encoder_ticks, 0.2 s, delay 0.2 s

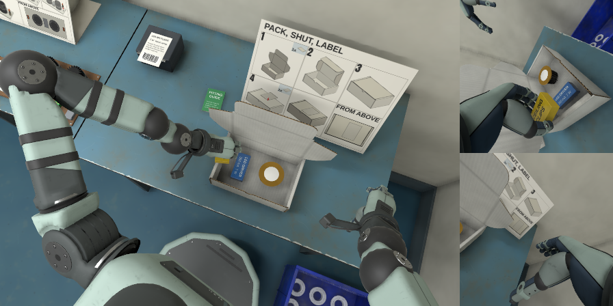R joints 165 25 22 132 33 1 -4, 450 -196 1068, 0 0 -100, 100 0 0, 81, tips 13 -10 103, 18 89 104, 3 90 105, -11 90 102. L joints 132 47 28 135 16 19 -91, 418 155 932, 26 14 -96, -46 89 0, 35, tips 12 -14 104, 18 -62 106, 3 -62 106, -11 -61 102. Torso joints 745. Base. Camera 211 -21 1777, 24 18 -95, 58 -82 -1
3920,2328,2303,3556,2418,2063,2001,81,13,-10,103,18,89,104,3,90,105,-11,90,102,3554,2584,2370,3589,2236,2262,1016,35,12,-14,104,18,-62,106,3,-62,106,-11,-61,102,745,0,0,2048

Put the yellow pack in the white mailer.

3922,2328,2304,3557,2418,2063,2002,81,13,-10,103,18,89,104,3,90,105,-11,90,102,3471,2488,2425,3520,2167,2221,917,20,12,-29,102,18,-55,104,3,-57,104,-10,-60,102,745,0,0,2048
